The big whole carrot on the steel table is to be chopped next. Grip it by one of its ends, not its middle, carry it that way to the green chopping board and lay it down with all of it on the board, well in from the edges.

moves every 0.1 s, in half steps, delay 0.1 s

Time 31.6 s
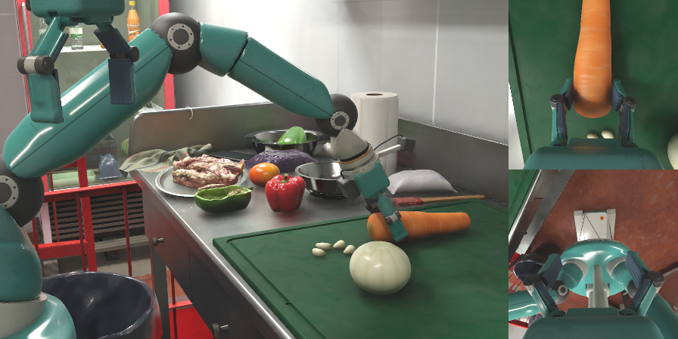C514 R462519391500600500460500408096e398478366 L558593516544589512526500403064e469509498

L497496501
L497496501
L496490500500500500525
L489480498
L480460495
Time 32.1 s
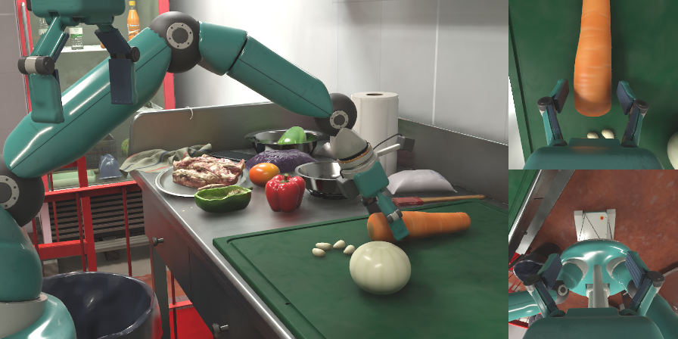C514 R463519391500600500460500408096e398478366 L557591516544589512526500403086e468507498

L470438491
L462420489
L458412488
L458412488
L458414488
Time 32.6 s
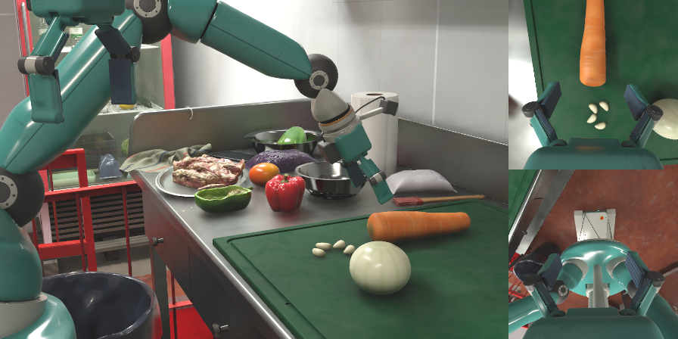C514 R462519391500600500460500408096e398478366 L547571513544589512526500403096e455494496

L464428490
L474448493
L485470498
L496486500
hold
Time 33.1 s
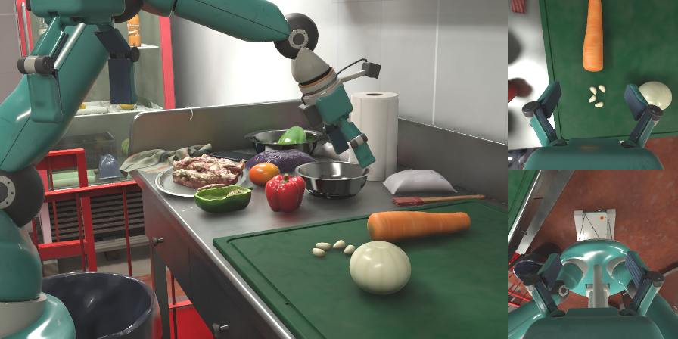C514 R462519391500600500460500408096e398478366 L541559512544589512526500403096e447489494

hold
hold
hold
hold
hold
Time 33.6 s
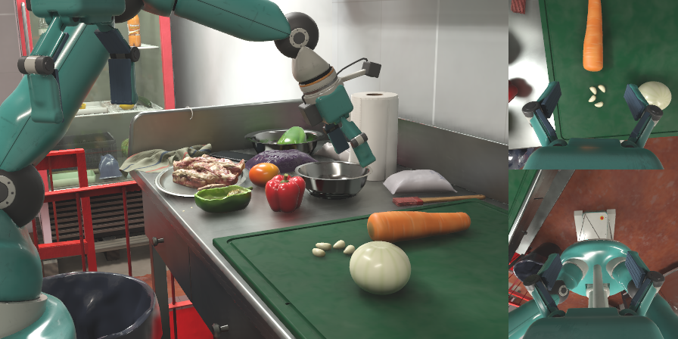C514 R462519391500600500460500408096e398478366 L541559512544589512526500403096e447489494

hold
hold
hold
hold
hold
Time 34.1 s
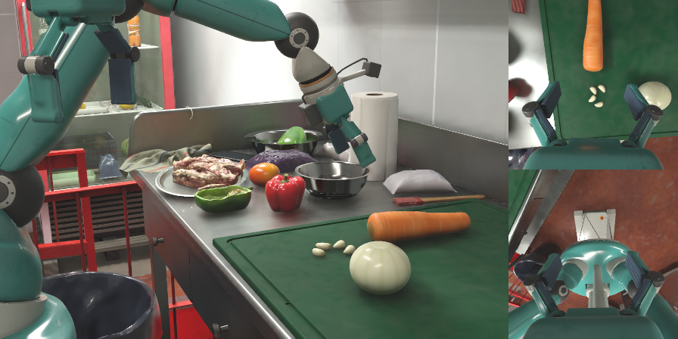C514 R462519391500600500460500408096e398478366 L541559512544589512526500403096e447489494

hold
hold
hold
hold
